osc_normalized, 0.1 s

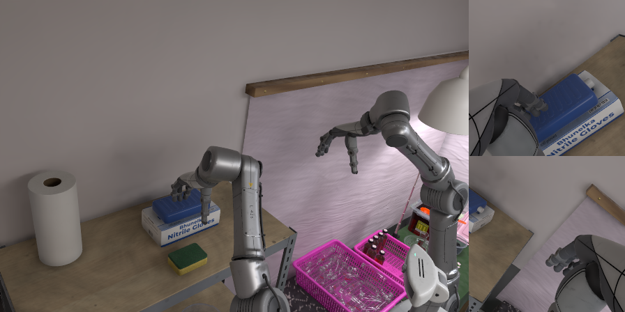R 423 23 274, 0 0 -100, 100 0 0, 104, tips 9 -10 133, 25 112 135, 7 113 135, -11 113 131. L 590 404 140, 1 0 -100, -100 1 -1, 104, tips 9 9 133, 25 -111 135, 7 -112 135, -11 -112 131. Camera -140 947 805, 65 -60 -47, -63 -77 11

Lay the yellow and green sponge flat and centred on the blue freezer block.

[0.000, 0.000, 0.000, 0.000, 0.000, 0.000, -1.00, 0.000, 0.000, 0.000, 0.000, 0.000, 0.000, 0.000, 0.000, 0.000, 0.000, 0.000, 0.000, -0.095, 0.058, -0.071, 0.000, 0.000, 0.000, -1.00, 0.000, 0.000, 0.000, 0.000, 0.000, 0.000, 0.000, 0.000, 0.000, 0.000, 0.000, 0.000]
